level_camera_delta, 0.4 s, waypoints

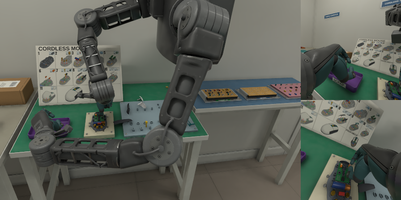R -190 548 817, -11 99 11, 0 -11 99, 1, tips 18 33 107, 19 56 109, 7 44 66, -10 41 59. L -341 501 687, 8 53 85, 76 51 -40, 5, tips 17 -33 106, 18 -61 108, 7 -43 74, -10 -40 66. Base. Camera 587, 2 50 87, 100 -5 0

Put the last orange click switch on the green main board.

R501507501500494500499t500502498i501495497m500500500r500500500 L500500500500500500501t500500501i500500500m500500500r500500500 B500500500
